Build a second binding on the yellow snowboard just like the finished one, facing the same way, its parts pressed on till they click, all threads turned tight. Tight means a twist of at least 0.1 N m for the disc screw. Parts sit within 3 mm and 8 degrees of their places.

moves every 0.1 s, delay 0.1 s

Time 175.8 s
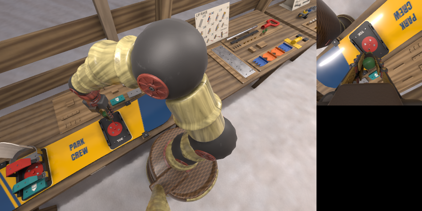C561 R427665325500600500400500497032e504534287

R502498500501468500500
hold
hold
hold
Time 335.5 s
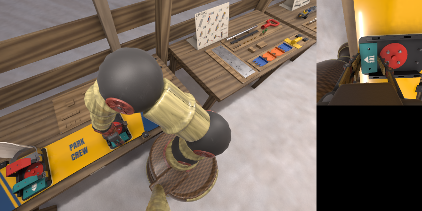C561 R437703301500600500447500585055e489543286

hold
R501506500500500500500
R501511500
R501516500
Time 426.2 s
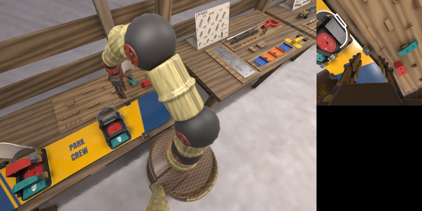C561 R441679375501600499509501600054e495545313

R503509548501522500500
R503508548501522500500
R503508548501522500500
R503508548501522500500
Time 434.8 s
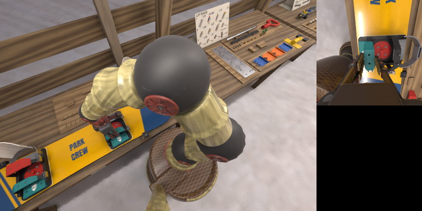C561 R435680305501600501447500585035e505536282

hold
hold
R501499501
R501499501
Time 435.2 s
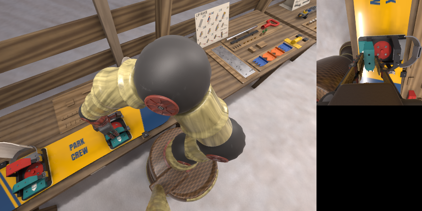C561 R435680305501600501447500585035e505536283

hold
hold
R501502500
R501506501500500501500
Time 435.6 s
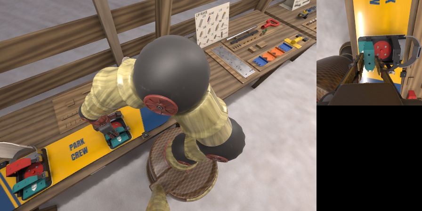C561 R434680305501600501447500585035e505536283

R501507501
R502506500
R502505499
R502505500
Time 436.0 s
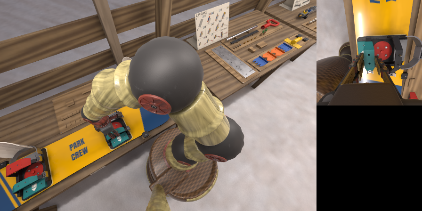C561 R434683305500600500447500585035e503537283

R501503500
hold
R502499500500500500500
hold
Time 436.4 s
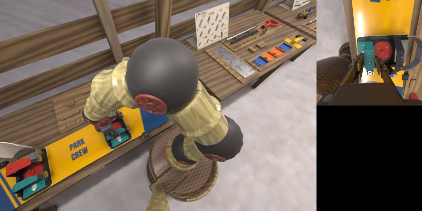C561 R434685305500600500447500585035e501538284

hold
R502505500
R502510500
R502515500
R502518500
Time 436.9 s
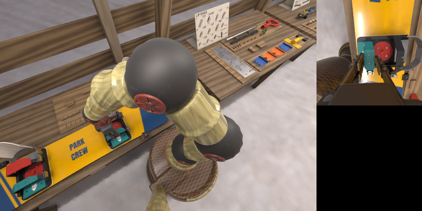C561 R434685306500600500447500585035e500538284

R502519500
hold
hold
R502510500
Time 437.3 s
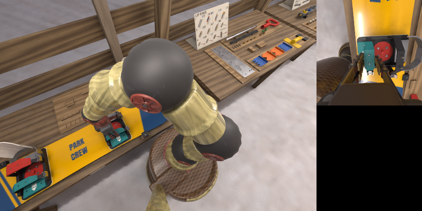C561 R432686306500600500447500585035e498539285

R502503500
R502498500
R502496500
R502495500
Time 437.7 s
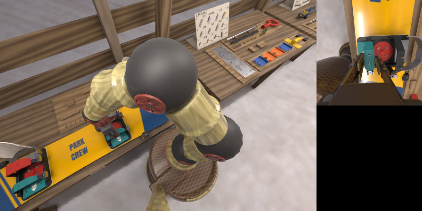C561 R434685305500600500447500585035e501538284

hold
hold
R502496500
R502498500500500500511
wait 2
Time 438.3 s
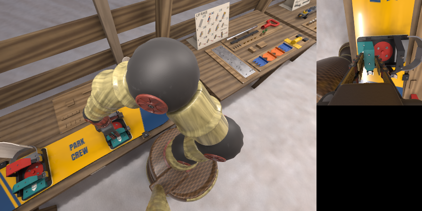C561 R435685305500600500447500585035e502538284

hold
hold
hold
hold
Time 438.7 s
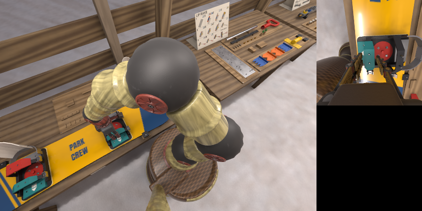C561 R434685305500600500447500585046e502538284

R501499500
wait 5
R502498499
hold
hold
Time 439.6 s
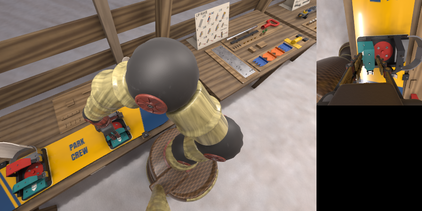C561 R435685305500600500447500585046e502538284

hold
R501487500
R502473501
R503460504
R506457509500500500524
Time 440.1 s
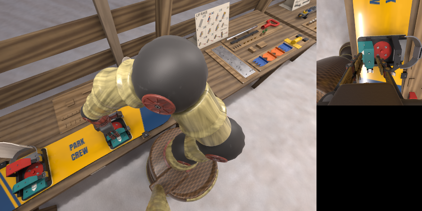C561 R435680305500600500447500585046e506536283

R510468525
R516484540
R519500549
R519508551
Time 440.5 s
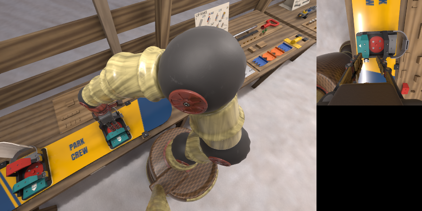C561 R437667313499600500447500585048e513533282

R520512550
R521513549
R521514549
R520514549502501499500
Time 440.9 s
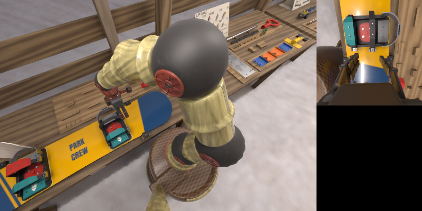C561 R445671334499600499447501585070e511534289

R521514549
R521514549
R521514549
R520514550
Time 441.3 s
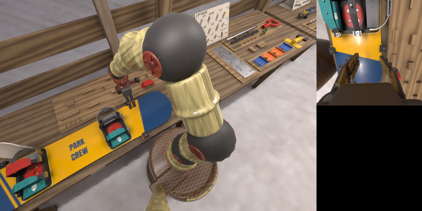C561 R454678357500600499448501585070e506538300

R520514550
R520514549
R520514549501501500500
R521513549
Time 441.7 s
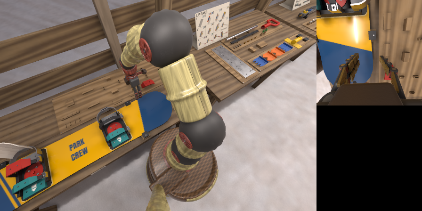C561 R461684378500600499448501585070e504543314

R521514549
R520514549
R520514549
R520513548
